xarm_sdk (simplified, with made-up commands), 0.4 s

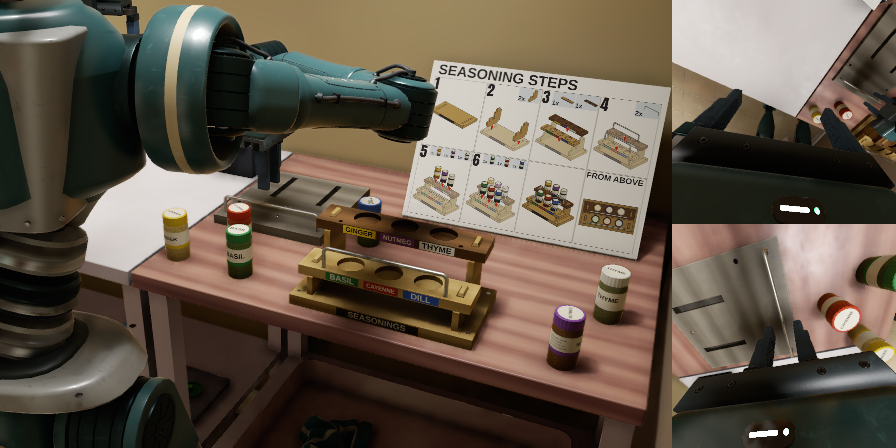R 465 -183 922, -1 0 -100, -97 26 1, 26. L 484 111 1119, 0 0 -100, 0 -100 0, 110. Base. Camera -719 -487 1446, 88 14 -45, 16 -99 2
right.set_servo_cartesian([464.8, -183.3, 921.7, 179.5, 0.0, -105.1])
right.set_gripper_position(205)
left.set_servo_cartesian([484.1, 111.2, 1119.1, -180.0, 0.0, 0.0])
left.set_gripper_position(850)
base.move(0.0, 0.0, 0.0)

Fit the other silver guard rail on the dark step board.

right.set_servo_cartesian([468.8, -181.3, 917.9, 179.8, 0.2, -105.0])
left.set_servo_cartesian([484.0, 111.1, 1119.1, -180.0, 0.0, 0.0])
base.move(-0.2, 0.0, 0.0)
